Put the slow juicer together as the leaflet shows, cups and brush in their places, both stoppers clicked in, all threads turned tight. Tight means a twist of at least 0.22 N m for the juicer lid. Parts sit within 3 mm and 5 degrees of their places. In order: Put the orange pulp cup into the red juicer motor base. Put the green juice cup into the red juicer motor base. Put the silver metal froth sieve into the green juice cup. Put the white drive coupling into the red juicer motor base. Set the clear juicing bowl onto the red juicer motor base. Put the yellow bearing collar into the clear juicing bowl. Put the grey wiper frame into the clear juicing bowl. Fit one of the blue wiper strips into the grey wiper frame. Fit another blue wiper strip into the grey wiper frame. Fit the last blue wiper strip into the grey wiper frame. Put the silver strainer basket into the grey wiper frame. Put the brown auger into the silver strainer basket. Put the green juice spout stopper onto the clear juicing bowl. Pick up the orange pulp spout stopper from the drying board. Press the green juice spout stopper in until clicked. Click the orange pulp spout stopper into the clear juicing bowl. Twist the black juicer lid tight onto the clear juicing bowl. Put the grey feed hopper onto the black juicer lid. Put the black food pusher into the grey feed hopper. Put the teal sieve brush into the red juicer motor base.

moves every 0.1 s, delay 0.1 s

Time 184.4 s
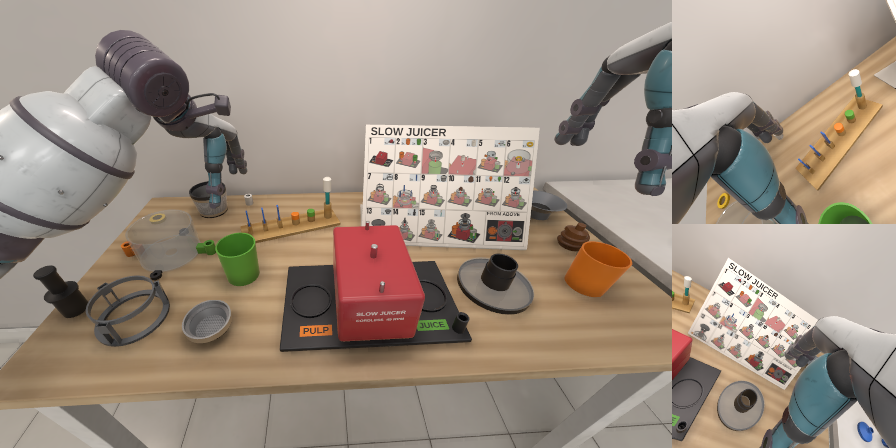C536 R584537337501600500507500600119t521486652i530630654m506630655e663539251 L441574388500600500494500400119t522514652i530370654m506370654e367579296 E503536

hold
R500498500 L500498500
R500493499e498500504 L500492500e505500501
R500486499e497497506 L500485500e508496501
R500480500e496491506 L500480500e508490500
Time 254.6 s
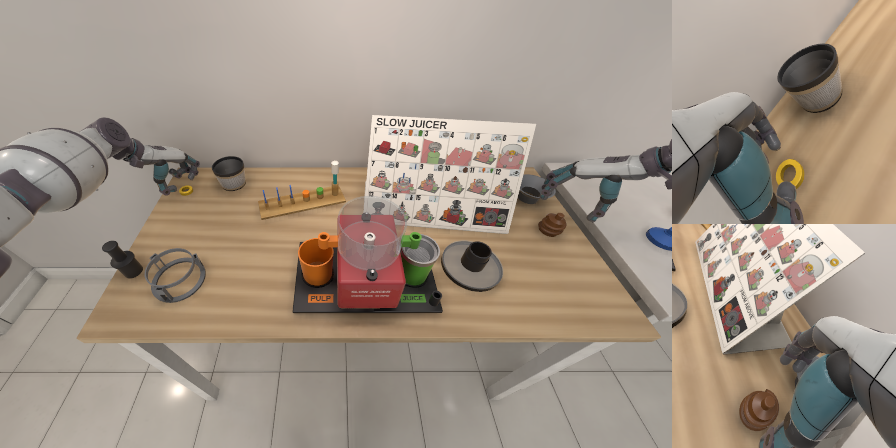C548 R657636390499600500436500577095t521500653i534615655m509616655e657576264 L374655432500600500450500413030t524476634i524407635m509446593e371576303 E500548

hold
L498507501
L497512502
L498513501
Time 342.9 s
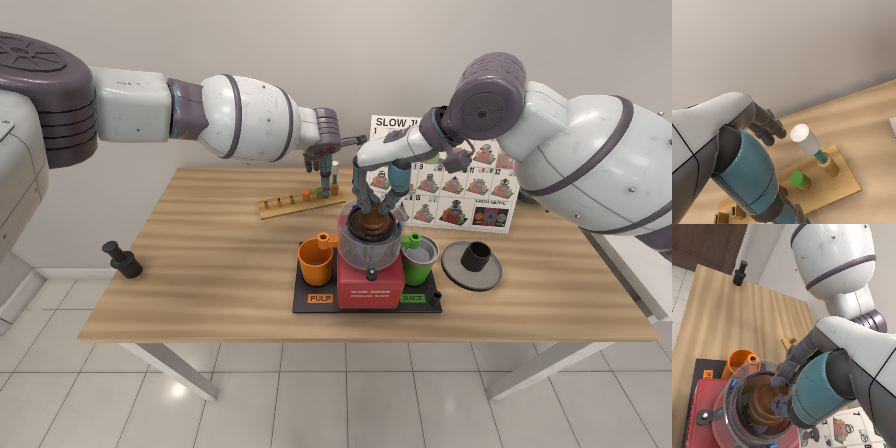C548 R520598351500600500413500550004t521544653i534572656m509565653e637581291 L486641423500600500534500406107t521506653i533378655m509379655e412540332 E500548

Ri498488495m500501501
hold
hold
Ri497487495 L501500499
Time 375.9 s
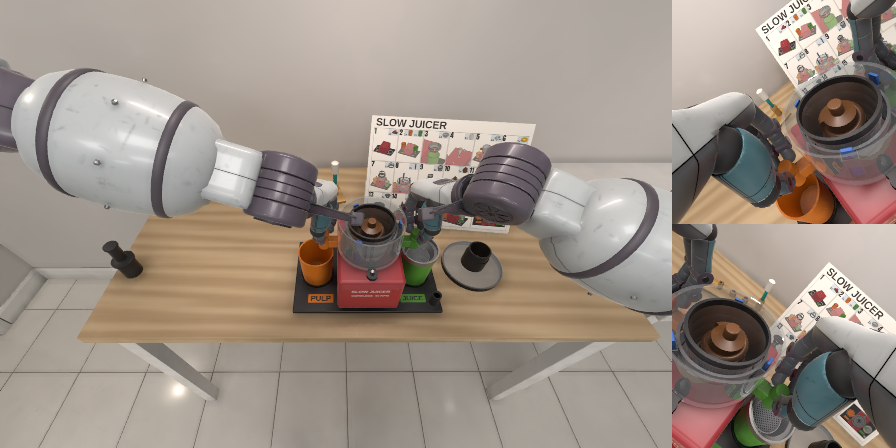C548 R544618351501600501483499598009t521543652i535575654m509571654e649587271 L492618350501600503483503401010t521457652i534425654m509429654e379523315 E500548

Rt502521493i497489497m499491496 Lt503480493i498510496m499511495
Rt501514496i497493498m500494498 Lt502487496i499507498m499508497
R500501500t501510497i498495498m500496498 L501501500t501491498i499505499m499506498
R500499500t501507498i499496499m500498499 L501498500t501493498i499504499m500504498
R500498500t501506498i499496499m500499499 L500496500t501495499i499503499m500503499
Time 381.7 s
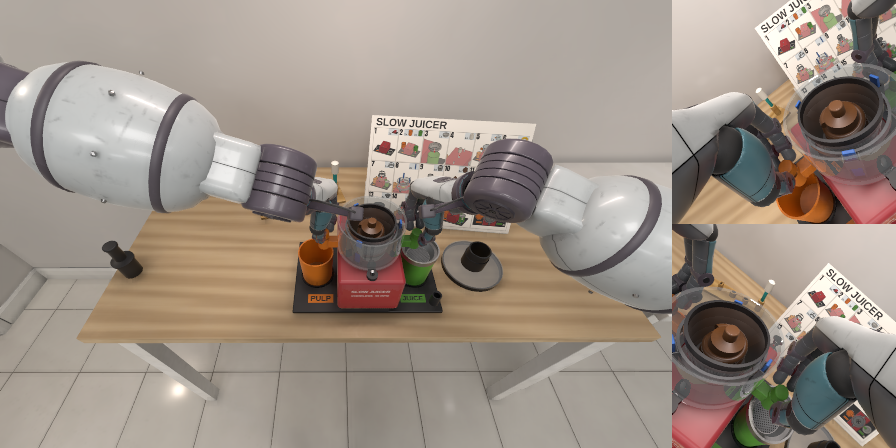C548 R544617351500600500483500598022t522537653i534579655m509579655e648587271 L492617350501600501483501401009t520456652i534424655m509429654e379522314 E500548

Rt500504500i500498499m500494499 Li497513495
Rt500505500m500494499
Rt500500499m500494500
Rt500506498i499493499m500497499
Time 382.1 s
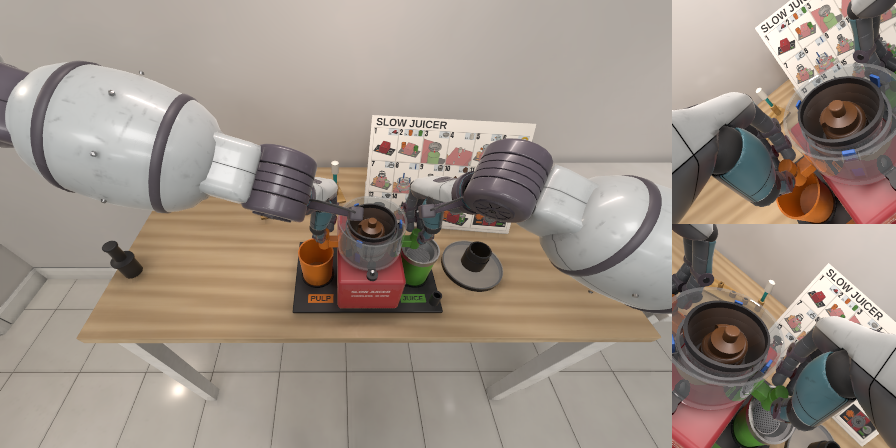C548 R544617351500600500483500598014t522540654i534576655m509573655e648587271 L492617350501600501483501401009t521456652i534423655m509430654e379522314 E500548

Rt502518494i498487497m499492496
R500501500t503527490i497484495m499489493
R500504499t502525491i498486495m499490494 L501504500
R500508499m499491495 L501508500
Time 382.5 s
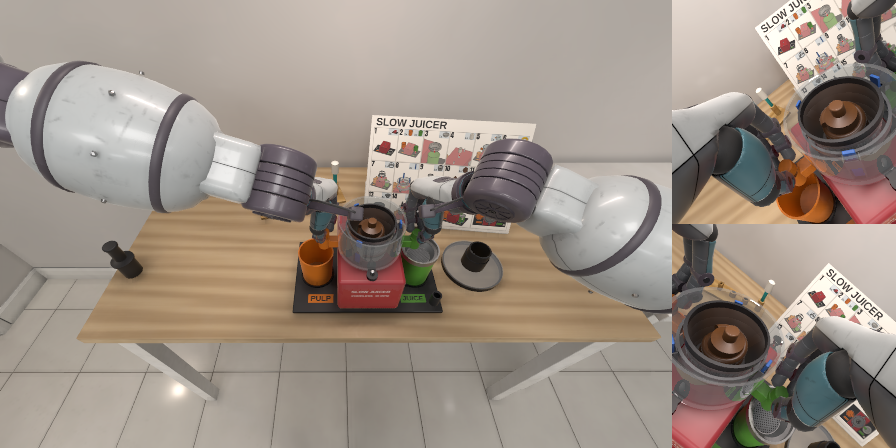C548 R544617351500600500483500598010t522542653i534574655m509571654e648587271 L492617350501600501483501401009t521456652i534423655m509430654e379522314 E500548

R500511500t503526491i497485495m499489495 L501510500t502477492i498514496
R500515500t504529489i496484494m499488494 L501512500t502474490i498516495m499514493
R500518500t504532487i496482493m499486493 L501516500t505470488i497517494m499515493
R501521500498500500500t505533486 L501519500t505469487i497518494m499515493
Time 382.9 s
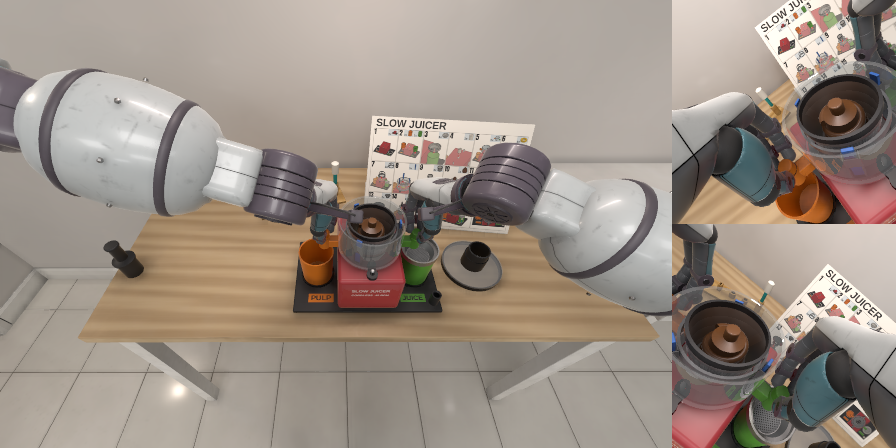C548 R544618352500600502483498598009t521543652i534573655m509571653e649588272 L492618351501600502483502401008t520456652i534424655m509430654e379524316 E500548

R501522501
Rt505532487
R500520502
hold
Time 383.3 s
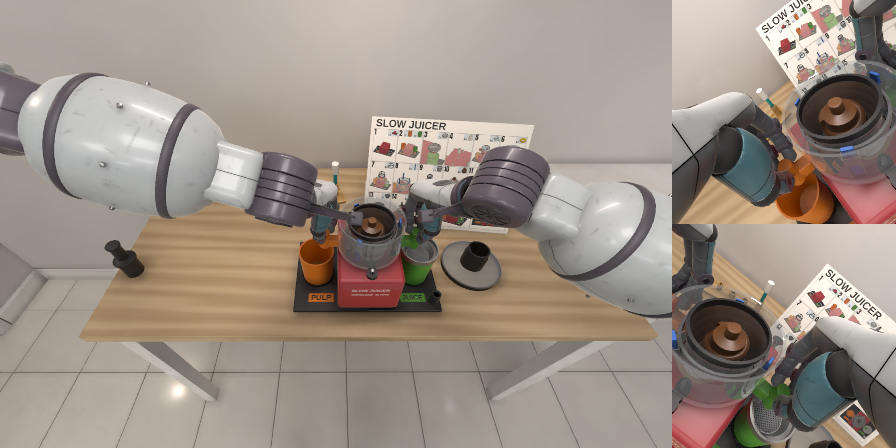C547 R545618352500600502483498598008t521544652i535574655m508571653e649588272 L492618352501600503483503401008t520455652i535425655m509430653e379524316 E500548

R500519502 L501518500
R500515502 L501514500
R500510502 L501509500e501500501
R500506502 L501505500e500497500
R500502501 L501501500e501497500
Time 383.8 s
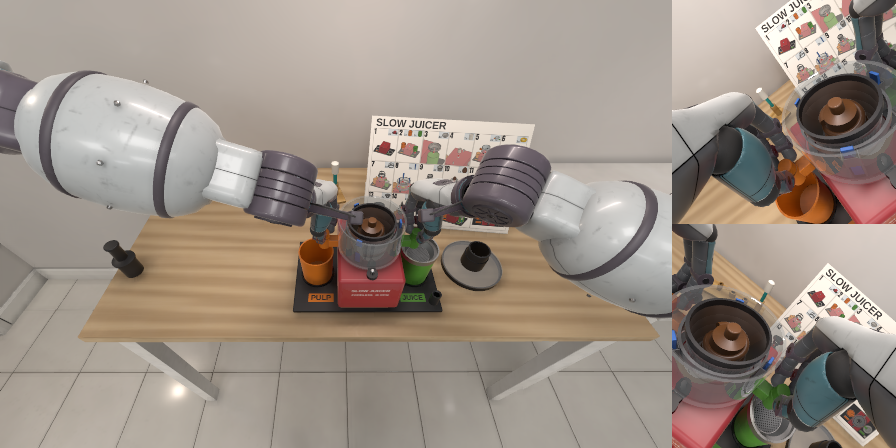C548 R545618351500600502483498598008t521544652i535574655m508571653e649588271 L492618351501600502483502401008t520455652i535425655m509430653e379523315 E500548

R500502501e501497502 L501501500e500498500
R500502501 L501501500
hold
hold
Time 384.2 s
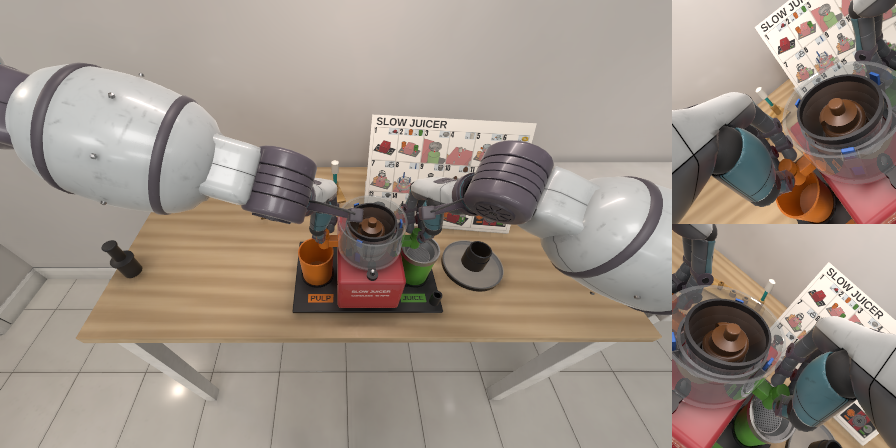C548 R544617351500600501483499599008t521544652i535574655m508571653e649587271 L492617350501600501483501401007t520455652i536424655m509431654e379522314 E500548

Rt504529489i496483494m500487494 Lt504472489i496516494m499514493
Rt503523492i496486495m500490496 Lt503479492i496513495m499510494
Rt502516495i497489496m500493497 Lt503485496i497510497m500507497
R500502501t502510497i497492497m500496498 L501501500t502491498i497507498m500505498
R500500500t501508498i498493498m500498499 L501500500t501494499i498506499m500503499
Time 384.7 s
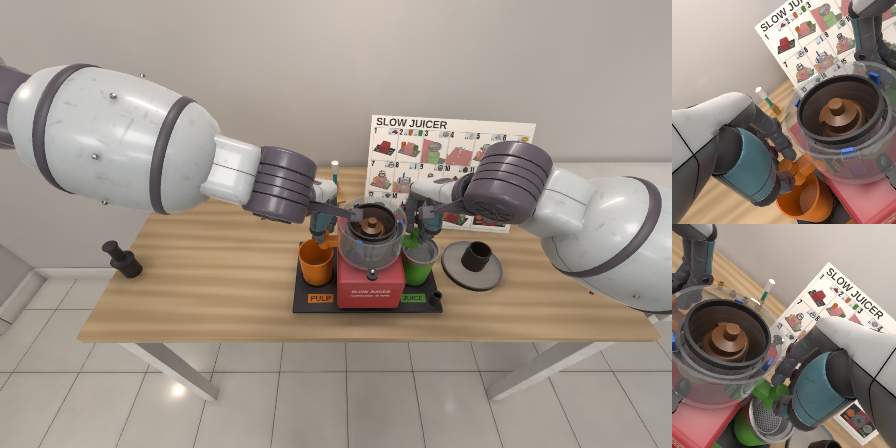C548 R544617351500600501483499599009t521543652i535574655m508570654e649587271 L492617350501600501483501401008t521456652i535424655m508431654e379522314 E500548

R500498500t501506499i498495499 L501498500t501495499i498505499m500502499
R500496500t501505499m501499500 L501496500t500496499i499504499
R500494500t501504499i499496499 L501496499t500497499m501500500
Rt501503499 L500498499t500498499i499503499
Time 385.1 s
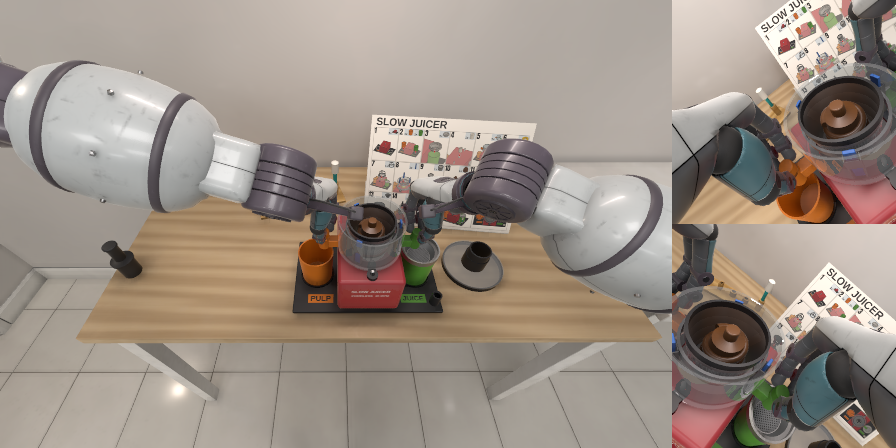C548 R544616350500600500483500598011t521542653i535575655m508571654e649586271 L492616350501600501483501401010t521457653i534423655m508431654e379521314 E500548

Rm500499499 Lt499498499
R501500500i499496499
Rt500503500 Lt499498500m500499500
Rt500502500i499497499 Lt500499500i499503499
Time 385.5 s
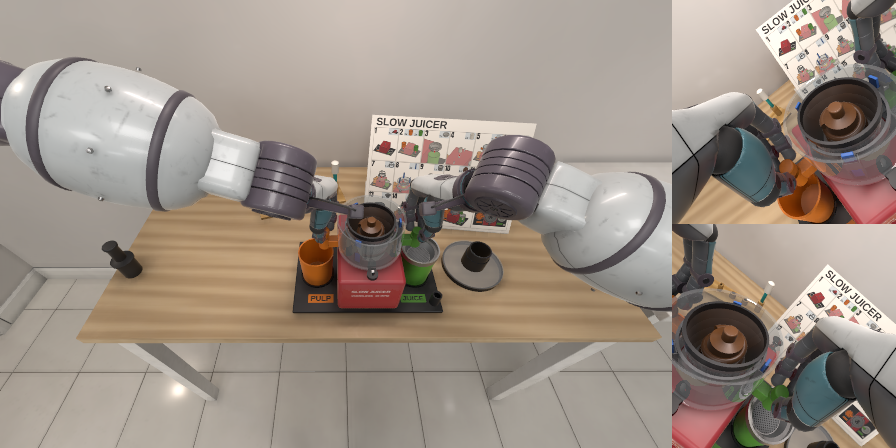C548 R544615351500600500483500598012t521541653i535575656m509572654e649586272 L492615350501600501483501401011t521458653i534423655m509431654e378521314 E500548

hold
hold
L501501500
hold
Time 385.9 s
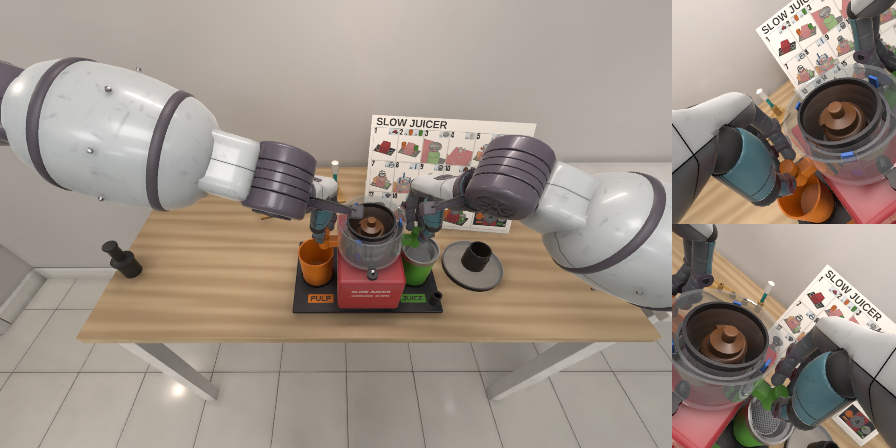C548 R544615351500600500483500598013t521541654i535575656m509572654e649586272 L492615350501600501483501401012t521459653i534423655m509430654e378521314 E500548

Rm500499500
hold
hold
Rt500501500i499498500m500500499 Lt500494498i499504499m500501500
Rt500499500i500499500m500500499 Lt501489497i499506498m500503499
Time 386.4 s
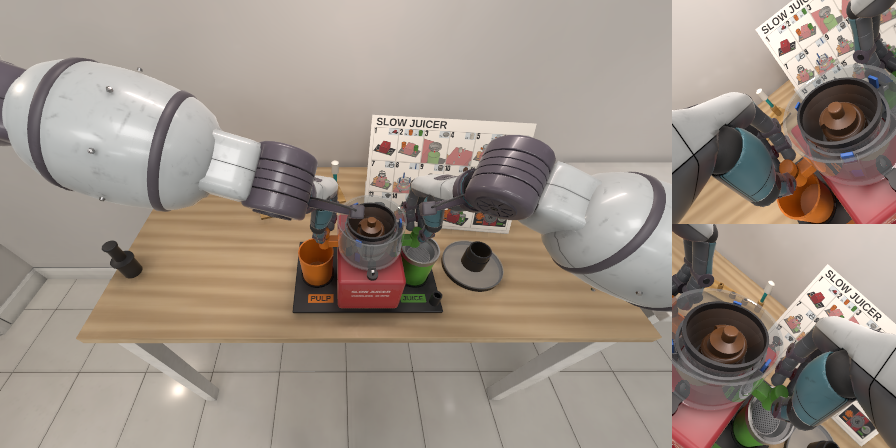C548 R544616351500600500483500598013t521541654i535575656m509572654e649586272 L492615350501600501483501401012t520459653i534423655m509430654e379521314 E500548

Ri500501500m500501500 Lt501485495i499508497m500505498
Rt500499500
Rt500499500i500502500m500502501 Li498509498
Rt500498500m500502500
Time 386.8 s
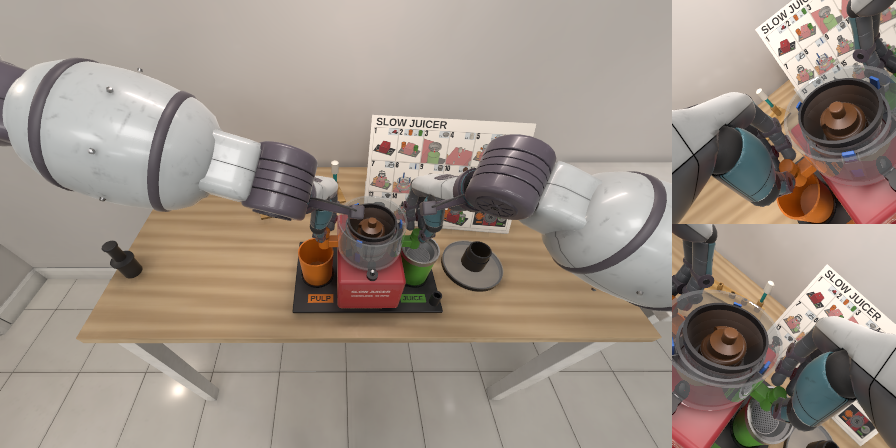C548 R544615351500600500483500598015t521540654i535576656m509573654e649586272 L492616350501600501483501401009t520456652i535423655m509431654e379521314 E500548

R500500500t500495500i500505500m500506500
Rt500493500i499507499m500509500
Rt500493500i499507499m500509500
Rt501496500i499504499
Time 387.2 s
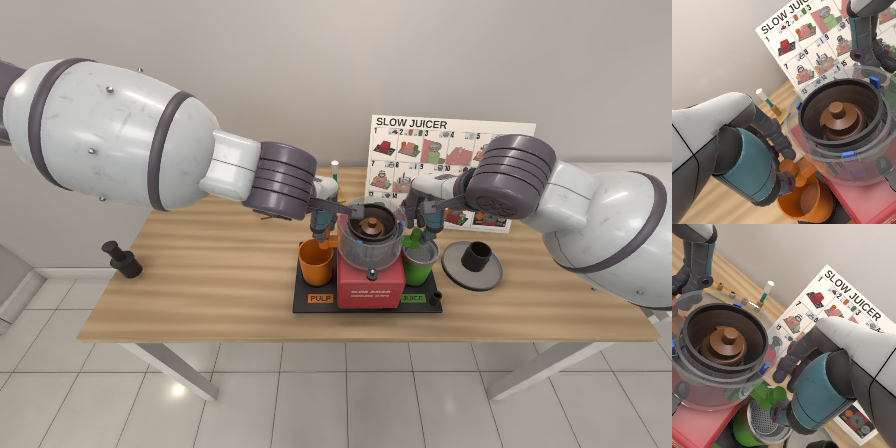C548 R544615351500600500483500598027t521534654i534582655m509580654e649586272 L492616350501600501483501401009t520456652i534423656m509431654e379521314 E500548

hold
hold
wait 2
R500501500 L500496499
R500504500 L500491499
